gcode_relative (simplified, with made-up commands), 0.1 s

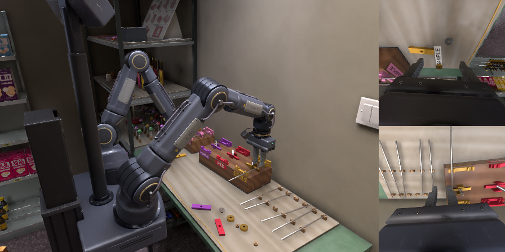R 585 -180 964, 0 0 -100, -8 100 0, 23. L 380 271 881, 4 42 -91, -100 9 0, 92. Base. Camera -138 -882 1522, 45 81 -37, 87 -50 -2

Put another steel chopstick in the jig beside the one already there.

T1 G91 G1 X3.7 Y-25.9 Z-5.6 A0.0 B0.1 C-0.2 S23.2
T2 G91 G1 X12.7 Y-0.4 Z-1.5
